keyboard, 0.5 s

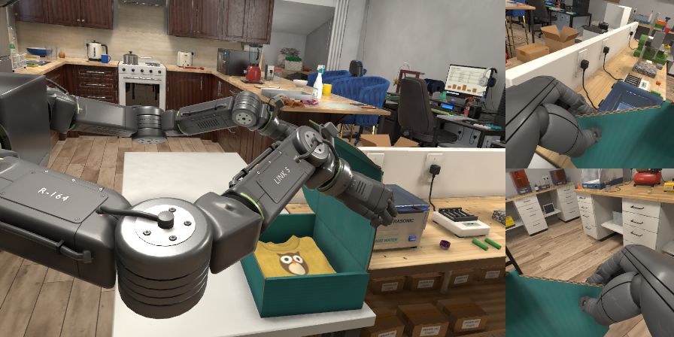R 252 263 639, 46 64 62, 81 0 -59, 0, tips 12 37 102, 16 46 104, 4 49 105, -11 53 103, -23 46 92. L 170 264 992, 68 64 -34, -46 1 -89, 0, tips 12 -37 102, 19 -45 104, 4 -50 105, -11 -53 103, -23 -46 92. Base. Camera 1302, 3 31 95, 100 -9 0

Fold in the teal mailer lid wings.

R> a12 w7 e7 thumb 1 1 -1 ring 0 1 0 L> a7 r1 s12 q7 thumb 1 -1 0 middle 0 1 -1
